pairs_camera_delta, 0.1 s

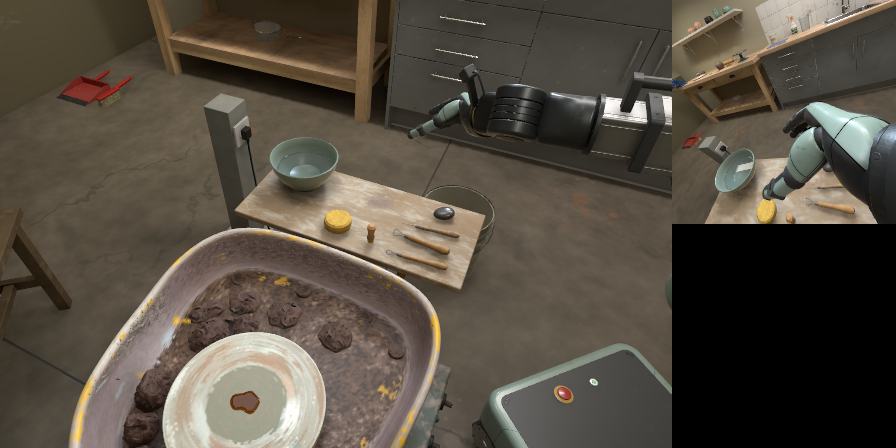R 173 -194 859, -69 18 70, 54 -52 66, 86, tips 15 -4 124, 21 97 126, 4 98 125, -12 98 122. Camera 794, 0 -71 -70

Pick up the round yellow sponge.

position x=-30 y=-14 z=+10 rotation rx=+2.9 ry=-5.0 rz=-12.0 grip=+1 thumb thumb_x=+0 thumb_y=+0 thumb_z=+0 index index_x=+0 index_y=+0 index_z=+0 middle middle_x=+0 middle_y=+0 middle_z=+0 ring ring_x=+0 ring_y=+0 ring_z=+0
